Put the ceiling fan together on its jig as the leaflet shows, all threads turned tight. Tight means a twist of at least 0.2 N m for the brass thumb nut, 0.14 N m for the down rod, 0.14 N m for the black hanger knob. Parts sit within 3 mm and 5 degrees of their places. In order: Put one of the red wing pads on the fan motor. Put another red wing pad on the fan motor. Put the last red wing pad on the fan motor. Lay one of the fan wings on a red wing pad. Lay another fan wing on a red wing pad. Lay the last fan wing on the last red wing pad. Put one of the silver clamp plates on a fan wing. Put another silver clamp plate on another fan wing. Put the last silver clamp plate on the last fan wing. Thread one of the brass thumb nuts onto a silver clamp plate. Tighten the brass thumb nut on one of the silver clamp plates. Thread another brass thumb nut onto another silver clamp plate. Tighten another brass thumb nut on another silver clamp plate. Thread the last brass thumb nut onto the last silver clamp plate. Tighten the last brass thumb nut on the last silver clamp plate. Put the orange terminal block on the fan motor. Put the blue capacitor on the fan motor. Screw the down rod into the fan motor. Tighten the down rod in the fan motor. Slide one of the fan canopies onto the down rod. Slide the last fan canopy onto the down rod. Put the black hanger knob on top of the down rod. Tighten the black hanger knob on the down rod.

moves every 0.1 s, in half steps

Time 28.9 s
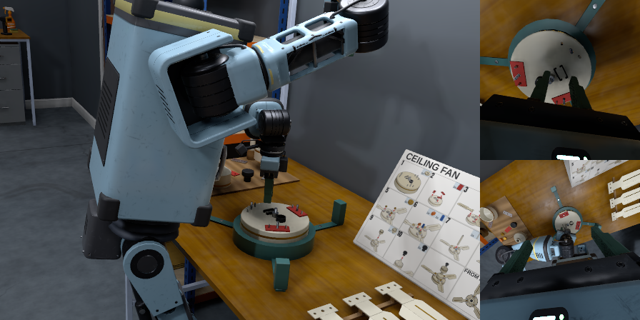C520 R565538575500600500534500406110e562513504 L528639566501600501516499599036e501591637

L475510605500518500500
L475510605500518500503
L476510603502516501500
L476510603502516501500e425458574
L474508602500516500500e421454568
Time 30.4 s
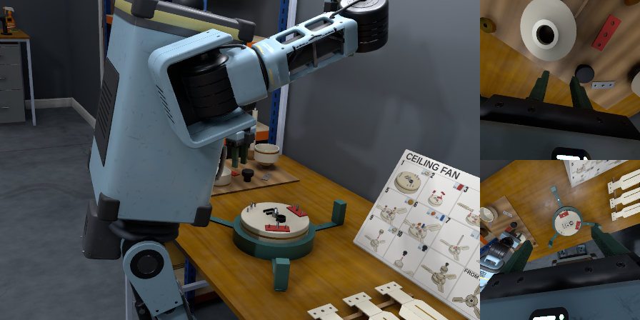C520 R565538575500600500534500406110e562513504 L508647651500600500559500581039e441561676

L476512603500516500500
L477520599500518500500
L479530591500518500503
L486542562500514500500
L493548530500508500500
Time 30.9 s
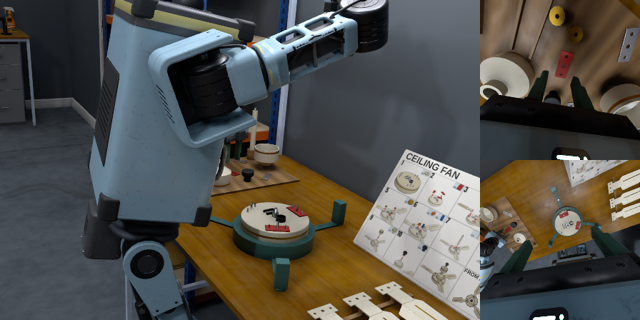C520 R565538575500600500534500406110e562513504 L501654676500600499570500571042e436558676

L497532512502504501500
L499510502
hold
hold
L502514501e508500501
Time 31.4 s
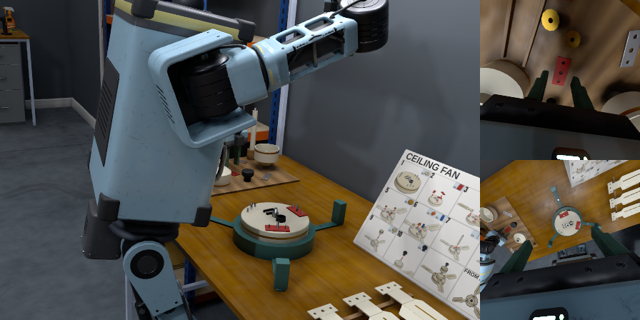C520 R565538574500600500534500406110e562513504 L501658677500600500572500570042e437560676

L502528501
L502532501
L500528500
L497516501
L500504500
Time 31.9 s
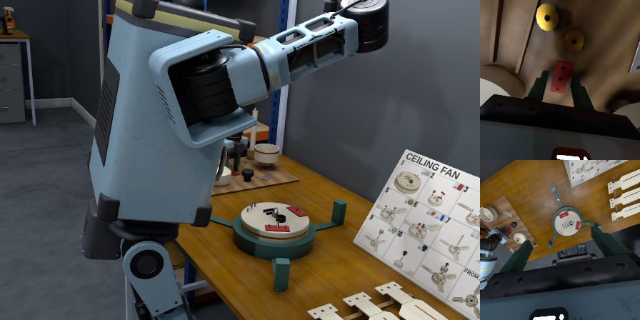C520 R565538575500600500534500406110e562514504 L501664678500600500572500570042e440563676

hold
L502500501498500499472
hold
L500500500500500500500
hold
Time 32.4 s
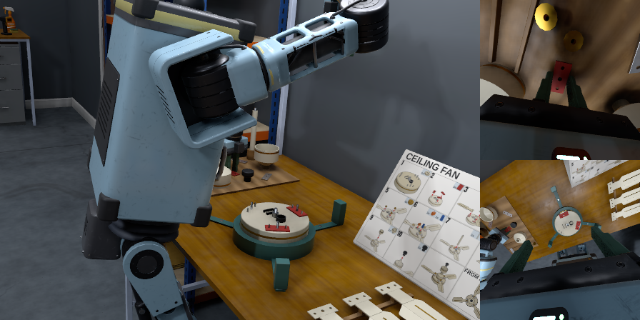C520 R565538575500600500534500406110e562514504 L501664678500600500572500570027e440563676

hold
hold
R499522482500508500500e509496471 L501474498500502500500
R498546460500516500496e514490438 L501446494500508500500
R496564441500522500500e517490418 L504430471500518500500
R495574432500526500500e520506415 L506432442500526500500
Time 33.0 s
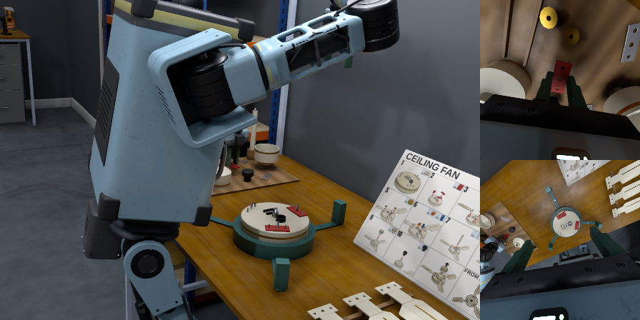C520 R565547567501600500524500403106e565512493 L502655675500600500576500565026e437558676

R497584429499528502500e524528417 L509446421500532500500
R497580429500528500495 L515458413500534500500
R497580429500528500500 L516472406500534500500
R495582428500528500500 L514480401500532500500
R496580430500526500500 L513484403500530500500
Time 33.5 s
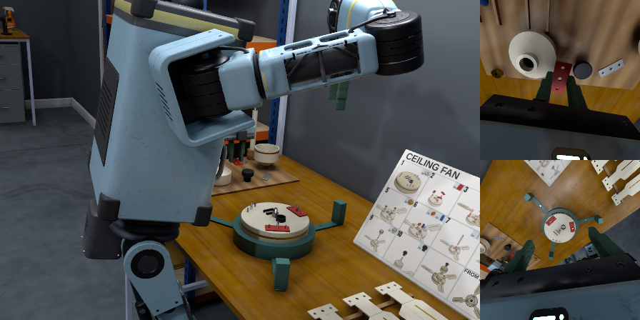C520 R564569547500600500498500400101e570521471 L506644651500600500592500538026e439559676

R496580430500526500495 L514486401500532500500
R496580430500528500500 L514490401500532500500
R494580430500528500500e492536429 L514492399500530500500e567528493
R495582428499528502500e488534429 L514492401497530501500
R495582428499528502495 L515492402498530499500
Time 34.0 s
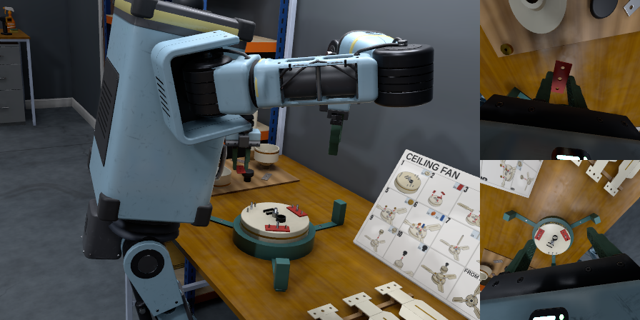C520 R562592528500600500472500404096e569532452 L510641624500600500600500510026e455566675

R494580430500528500500 L514494401500530500500
R494580430500528500500 L514494399500530500500
R494580430500526500500 L515494402500530500500
R494580430500526500496 L515494402498530499500
R492582429500528500500 L514496401498532499500
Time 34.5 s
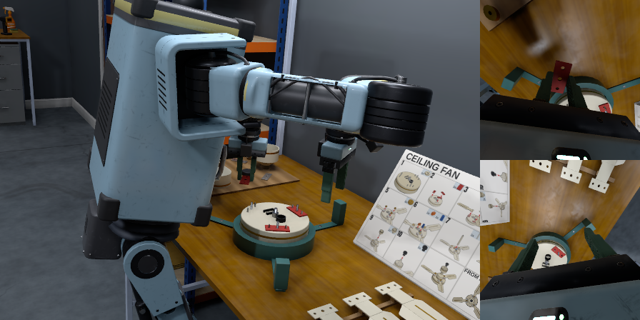C520 R560614509500600500448500415087e562544433 L514640596500600500598500481026e479577664

R492580429500528500497 L514498401500532500500
R493580427500528500500e457526444 L515498402500530500500
R491580428500526500500 L514500405500530500500e578518428
R490580430498526499500 L510508423498526499500e559512437
R491578428499528497495 L508512447498520499500
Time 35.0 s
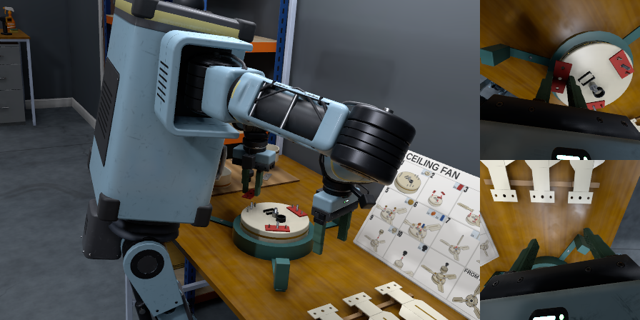C520 R557636489500600500428500431084e550552418 L518640571500600500589500454026e500583646

R488580429501528498500 L503510473
R489576432500526500500
R489564440500522500500 L500500500500500500500
R492548455500516500500
R495526476500508500500
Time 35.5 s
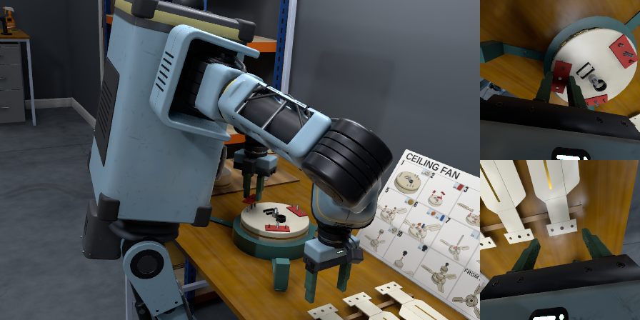C520 R554654472500600500414500448079e540556410 L518642567500600500587500450026e502584643

R499508493
hold
hold
R499514502 L500506500499500502500
R498530504 L500510500500500504500
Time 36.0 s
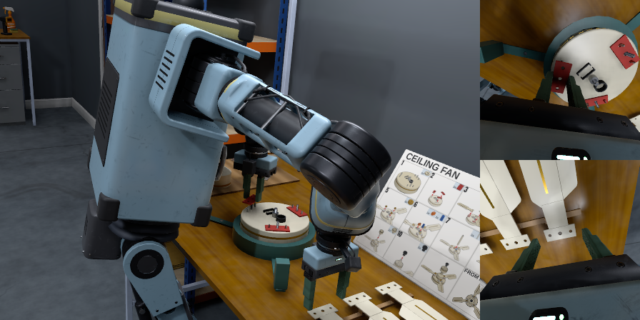C520 R554658471500600500414500449079e540557410 L518642568499600500587501450026e502584643

R498536504 L500512500
R501532503 L501512498
R500518500 L500516500
R498506499500500500471 L500520500
R500500500 L500524500
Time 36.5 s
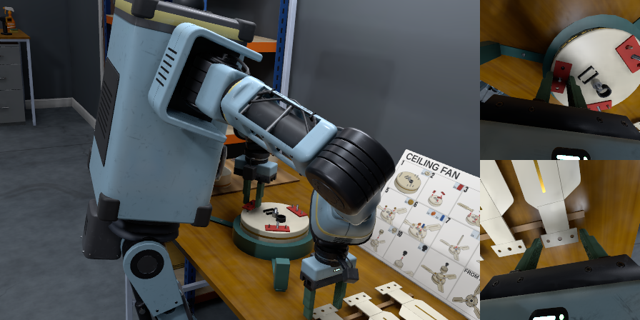C520 R554663471500600500414500449065e543560413 L518647567498600500587502450026e501586642

L500524500
L500514500
hold
L500502500
hold
L500502500500500500510
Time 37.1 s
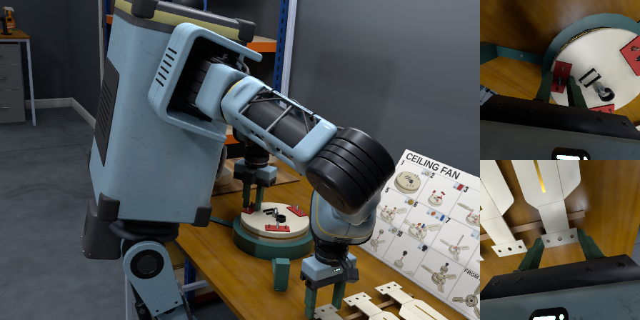C520 R554663471500600500414500449064e543560413 L518649567498600500587501450027e501587642

hold
hold
hold
R500494500 L500496500
R500472500 L503474503
R499444502500504500500 L510452513
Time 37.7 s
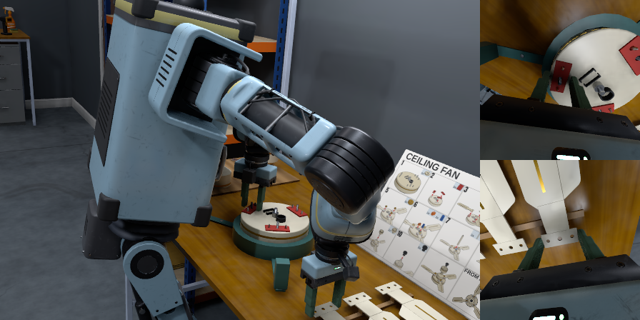C520 R554661472500600500414500449064e542559412 L519647568498600500587501450036e501587642

R499422517500510500500 L528456541500498500500
R497414536498514499500e503476499 L547474567500496500500
R498434554498516499500e529486519 L557492583500496500500
R498460563500514500500 L559504583500496500500
R498484558499512502500 L551510573500496500500
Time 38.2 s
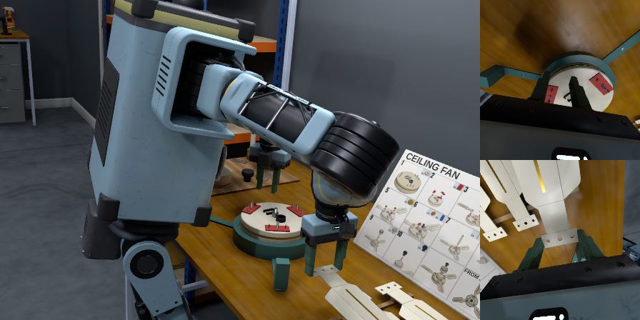C520 R553643482500600500408500460064e545554413 L530641585498600500588501453036e496578653

R498490554500510500500 L547508562501496498500
R490494566500512500500 L539512559
R484494585500516500500 L536514562500496500500
R475492596500518500500 L536516577
R469492598501518498500e556524595 L534518590501496498500
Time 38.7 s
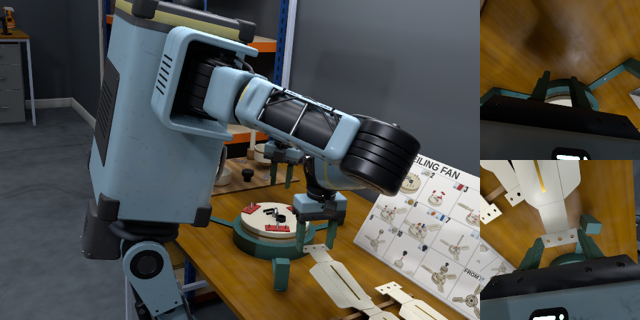C520 R550641502500600500404500473064e559560430 L541644603498600499590501456036e491575659

R468492586501516498500e545520590 L525518597501496498500
R470492572500516500500e532520580 L515520599501496498500
R471496559500514500500e524520570 L505522601500494500500
R474496558500512500500 L500522603500494500500
R469496569500514500500 L495520601501496498500
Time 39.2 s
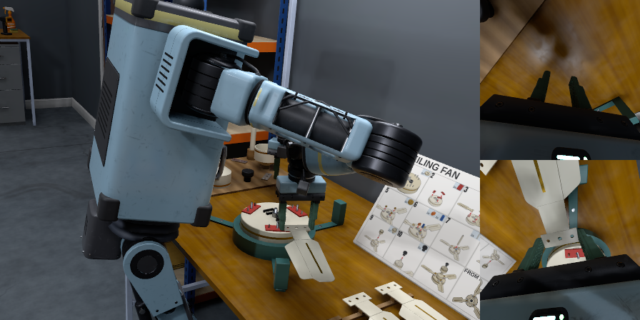C520 R542639522500600500401500487064e568565452 L545650631499600499592500460036e480572666

R462500580500518500500 L486520599501496498500
R466510570500516500500 L479520600500494500500
R476516548500512500500 L477520601e464488517
R488512523 L474518598503496499500e465486515
R497504507500502500500 L472518593503496499500
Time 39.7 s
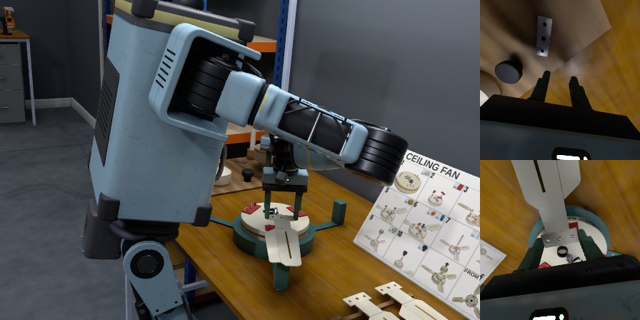C520 R535642537500600500400500500064e569572470 L539655658500600500593500464036e470569671

R500500500 L473516575500496500500
L479512556
L489506530501498498500
L498502510
hold
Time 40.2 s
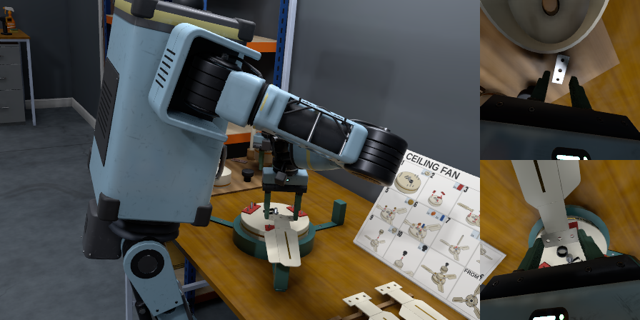C520 R535642537500600500400500500064e569572470 L535657671501600500594499466036e465569672

hold
hold
hold
R493506501497500501500
R488514503
R490516502
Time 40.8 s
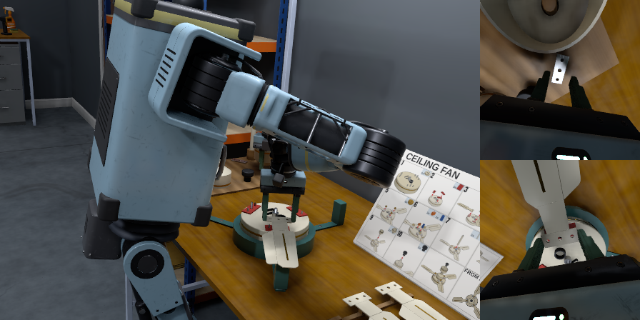C520 R533644538500600499400500500064e568573471 L535657671501600500594499466036e465569672

R497516501
R500522500
R500526500
R500518500
hold
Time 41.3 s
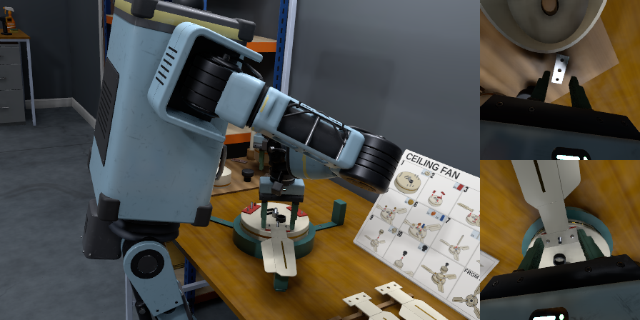C520 R533649538500600500400500500064e567576471 L535657671501600500594499466036e465569672

hold
R500500500500500500510
hold
hold
hold
R501496498
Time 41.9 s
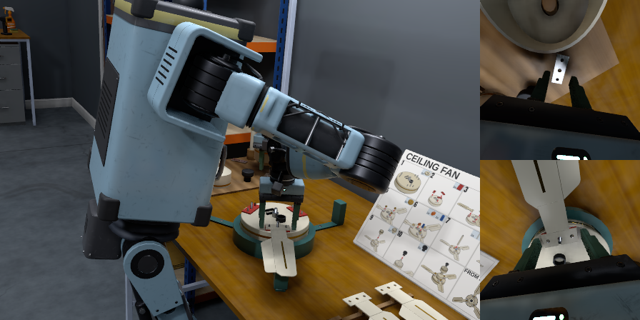C520 R533649538500600500400500500074e567576471 L535657671501600500594499466036e465569672

R502476496
R506454492500496500500e513468490
R527456468500488500500e513456460
R548470441500482500500e505454425
R558488425500480500500e493460407
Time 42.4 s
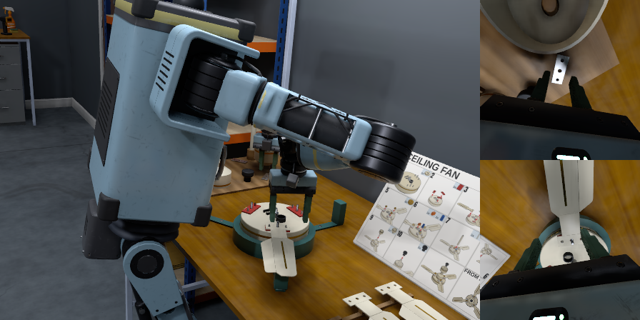C520 R540640529500600500401500490074e569568462 L535657671501600500594499466036e465569672

R558500423500480500500e484466408
R558506425500480500500
R554508432500482500500
R548510442498486499500
R540510450498488499503
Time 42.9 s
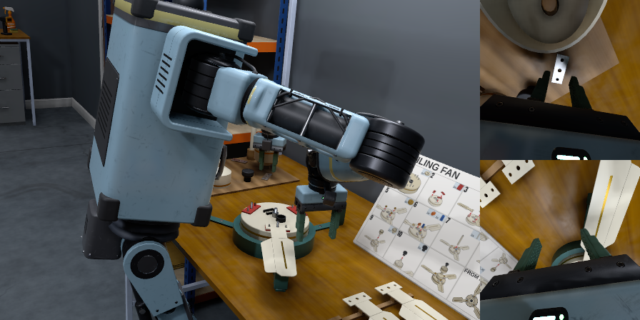C520 R555642511500600500403500474074e564561440 L535657671501600500594499466036e465569672

R542512444500486500500
R550514437500484500500
R555518430500482500500
R559522428500482500500e472482455
R558530429500482500500
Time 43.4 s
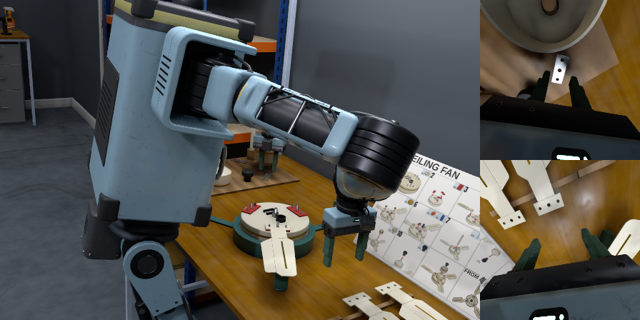C520 R569647493500600500409500459077e556557426 L535657671501600500594499466036e465569672

R553536436500480500500
R536540453498484499500
R520540474498490499500
R509526491
hold
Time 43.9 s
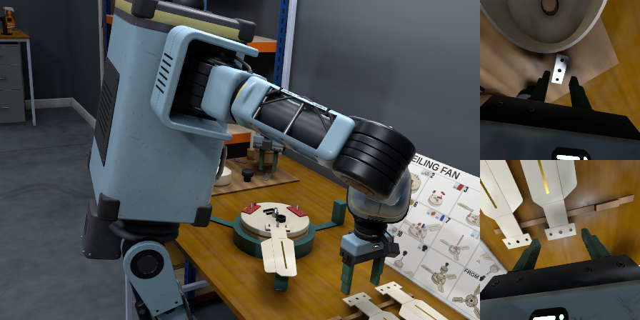C520 R576655484500600499414499450077e554559424 L535657671501600500594499466036e465569672

hold
hold
hold
R499516502503498499500
R497532501
R498538499500498500500
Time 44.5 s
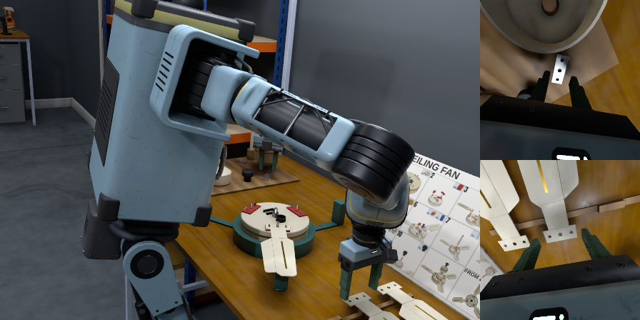C520 R575660484500600501414500449077e554560424 L535657671501600500594499466036e465569672

R499534502
R500520500
R498506499
hold
hold
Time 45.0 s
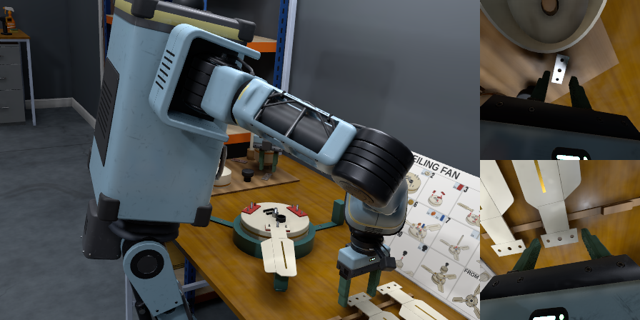C520 R575663484500600500414500449077e554562426 L535657671501600500594499466036e465569672

R500500500500500500473
hold
hold
hold
hold
hold
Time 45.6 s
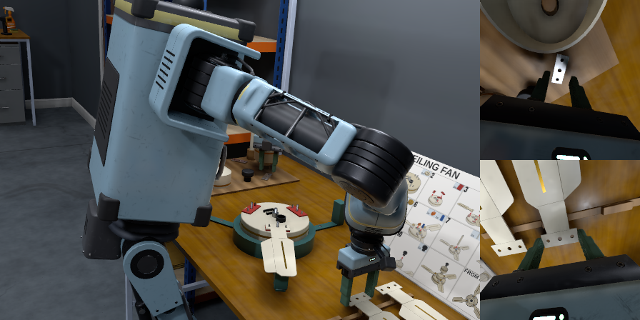C520 R575663484500600500414500449064e554562426 L535657671501600500594499466036e465569672

R500470500500496500500
R497440503500486500500
R479422517500464500500e496462485
R461422533498442499500
R447440544498430499500
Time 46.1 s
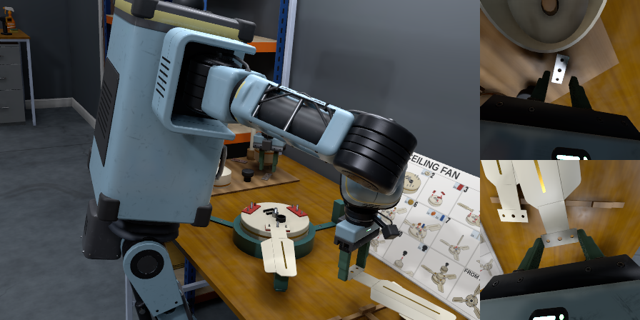C520 R570647489501600501435501424064e553556423 L535657671501600500594499466036e465569672

R440462552497426501500
R440478550497432501500
R446488548500440500500e528498536
R453494542500448500500
R455496541500452500500
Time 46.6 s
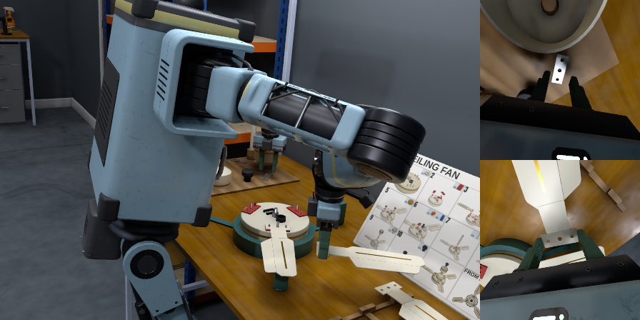C520 R555642502500600500489500401064e560555431 L535657671501600500594499466036e465569672

R451494555500446500500
R448494573498436499500
R452494593498438499500e547504611
R464492600500446500500e540502621
R480492605500458500500e531500617
